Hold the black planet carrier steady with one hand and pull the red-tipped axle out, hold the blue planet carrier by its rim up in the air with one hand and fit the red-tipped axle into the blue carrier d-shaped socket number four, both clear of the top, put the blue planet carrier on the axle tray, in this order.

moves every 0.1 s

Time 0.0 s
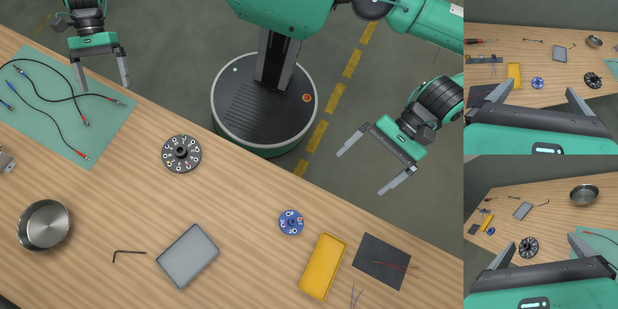C572 R420683353513561422402521500110e383694471 L570675296442563449431495573110e681667366

R500499501 L500499501
R501500500500499500500 L497500503
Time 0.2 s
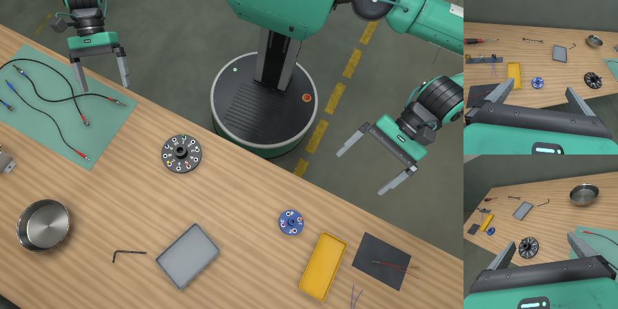C572 R420682353513561422402521500110e383694471 L570675296442563449431495573110e681667366

R502502498500497501500 L492503506500499500500
R503506494500492502500 L481509512501496499500
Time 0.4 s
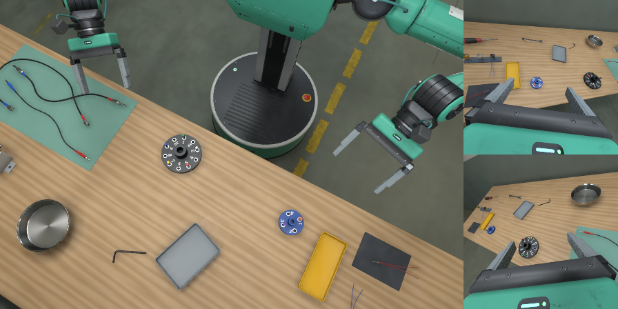C572 R420683352515562423402520497110e383694470 L568676297442563448430495572110e680669364

R505511490500487503500 L468516518502494498500
R507515487500484503500 L458520522503492498500
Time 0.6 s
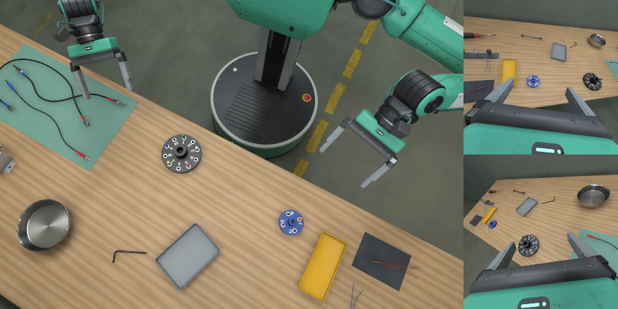C572 R421685350520562424402518490110e383696468 L562679300445565447428495569110e674678356

R507516486500482504500 L454521523503491498500
R508516487500482504500 L454520524502491498500
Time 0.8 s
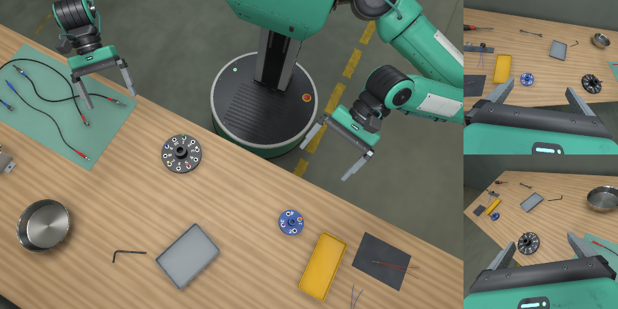C572 R423690346530563428405515474110e384699465 L550684306450567445422494563110e663688345

R508516488500482504500 L454519524502492497500
R508516488500482504500 L454520525502492497500
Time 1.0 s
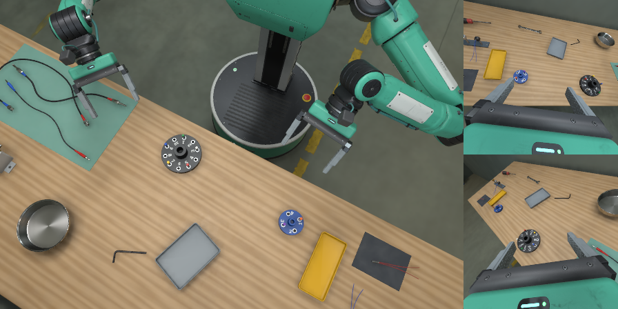C572 R424693344535564432407513465110e385701461 L543688310454568444420494559110e650695336

R507515487500481504500 L453520525503492498500e428520465
R507516487500482504500 L454521527503491498500e434507469
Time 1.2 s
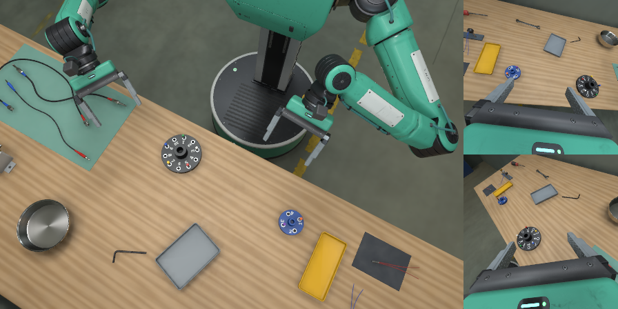C572 R426697340544565439415510449110e386703456 L531693316459571442415494553110e634700328

R508515487500482504460 L456521528503491498500e440491472
R508515488500482504460 L458521529502492498500e442481476
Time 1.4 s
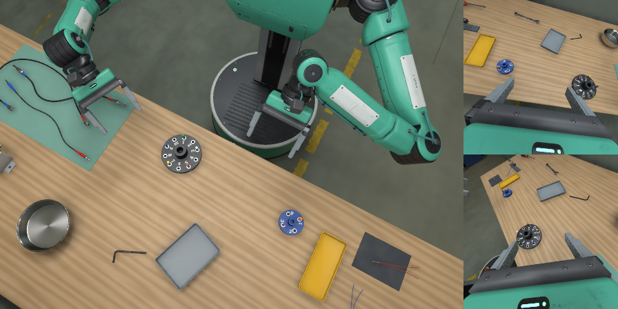C572 R427700338549567443420508441100e387705451 L524697321463572441413495548110e621698322

R507515488500482504460 L458521528502492498460e441476479
R508516488500482504460 L458521526503492498460e440473483
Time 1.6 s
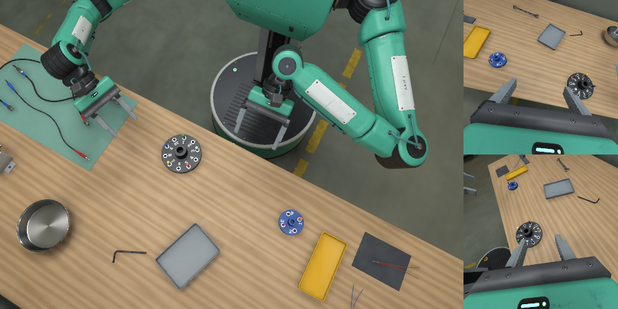C572 R429704335555568452431506428049e389706446 L512703328469574440409496542089e608693318

R510516488500482504462 L456521523503492498460e440472487
R513516488500482505500 L456520519503492498478e441469492
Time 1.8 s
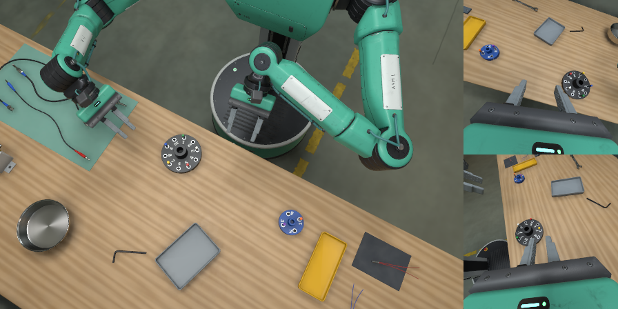C572 R431708332559570460441504420022e390707440 L503707333474576440407496536056e595687315

R516515488500482505500 L456520517503491499500e441467497
R520516489500482504500 L456520513503491499500e446467500
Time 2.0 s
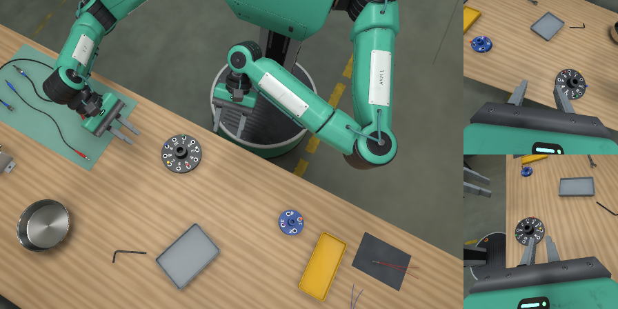C572 R433710330561572466449503414022e393707434 L496711335478577440405497531056e582680314

R525516489500482504500 L455520508503492499500e446467506
R528516489500483504500 L455520504503492498500e449466509
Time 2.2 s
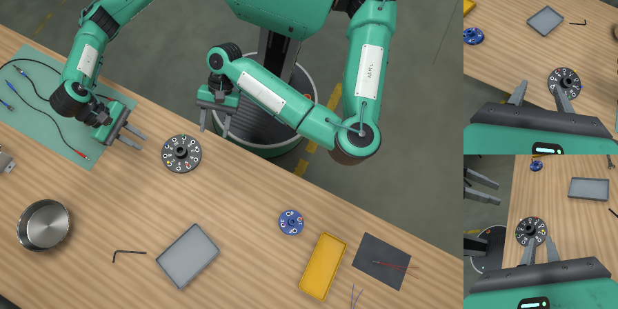C572 R439715327563574477464501407022e395708427 L483716338484579440403498523056e571673315

R530515489500483505500 L455519502504492499500e451478513
R531516490500482505500 L455519502504492499500
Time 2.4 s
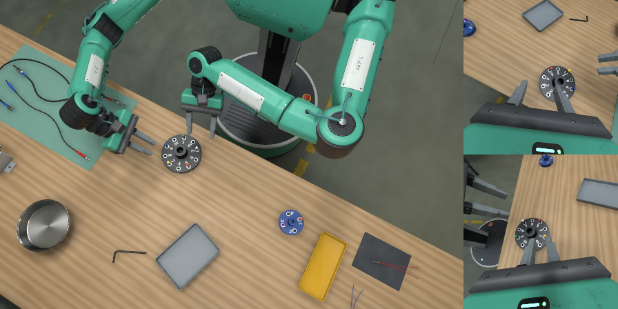C572 R445719325563576485476500403022e399709421 L474721338489580441401499517056e560667318

R530515489500482505500 L457519501503492499500
R529515490500482504500 L466516499502494499500
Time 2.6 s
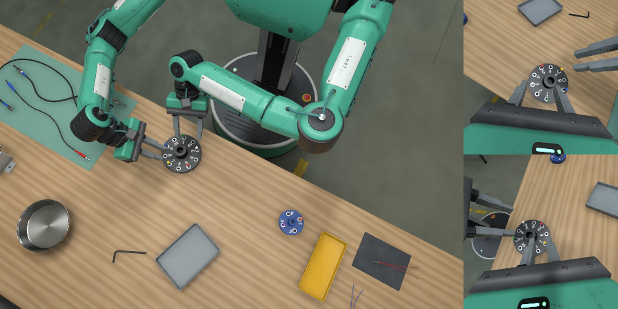C572 R450721323563577491486500401022e402709414 L467724338493581442401500512056e550670322

R529515491500483504500 L477509494502497500500
R526512493500487503500 L489504491
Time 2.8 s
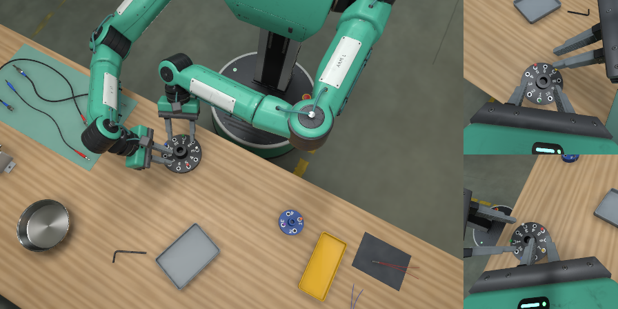C572 R455725321562579500499500400022e406708408 L461727337495582443400501509056e546671325

R522507496500491502500 L497500488
R515503498 L500499490500500500500
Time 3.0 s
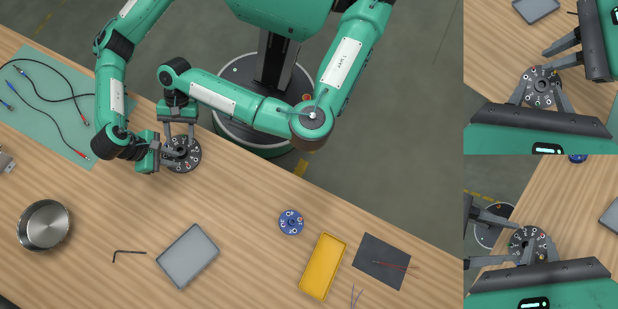C572 R460726319560580504506500400022e409708405 L460727335495582443400500509056e546672324

R509500500 L500498493
R504499501 L500499497
